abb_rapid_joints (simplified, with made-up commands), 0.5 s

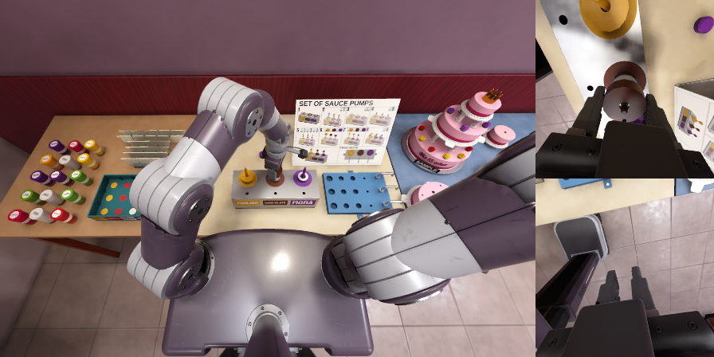R joints 71 -13 33 124 0 36 -71, 139 -414 317, 0 0 -100, 0 -100 0, 21. L joints -31 35 30 85 1 31 99, 415 -30 177, 0 0 -100, 93 -37 0, 54. Torso joints 844. Base. Head 0 62. Camera 6 -2 881, 47 0 -88, 0 -100 0
T_ROB_R: MoveAbsJ [70.7,-13.4,32.8,124.4,-0.3,35.9,-70.7], v10, fine, tool0;
T_ROB_R: g_MoveTo 20.8;
T_ROB_L: MoveAbsJ [-31.4,34.6,29.6,85.0,0.8,30.8,98.9], v10, fine, tool0;
T_ROB_L: g_MoveTo 53.6;
Set_torso [843.8];
Set_base [0.0,0.0,0.0];
Set_head [0.0,61.9];

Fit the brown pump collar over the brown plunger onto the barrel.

T_ROB_L: MoveAbsJ [-31.6,39.1,30.9,82.7,0.8,27.4,99.0], v80, fine, tool0;
T_ROB_L: g_MoveTo 49.3;
